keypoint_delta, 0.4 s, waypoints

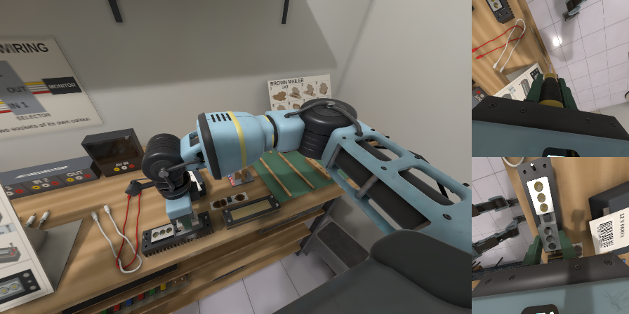R -132 394 225, 0 100 -1, -35 1 94, 33. L -382 213 18, 0 100 1, -24 1 -97, 29. Base. Head -21 39. Camera 473, 0 63 77, 100 0 0

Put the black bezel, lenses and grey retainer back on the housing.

R508518504488500529511500469 L500499500507501528493501472 B500500500
